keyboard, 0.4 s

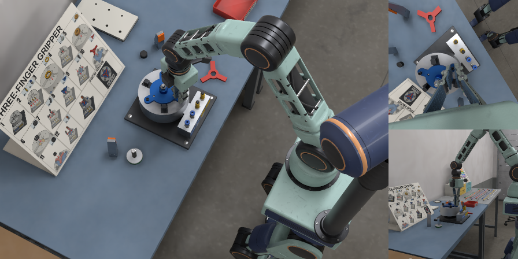R -26 1720 844, 0 100 0, 64 0 -77, 9. Base. Camera 1849, 1 92 39, 100 -1 0

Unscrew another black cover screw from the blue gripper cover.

> q46 x9
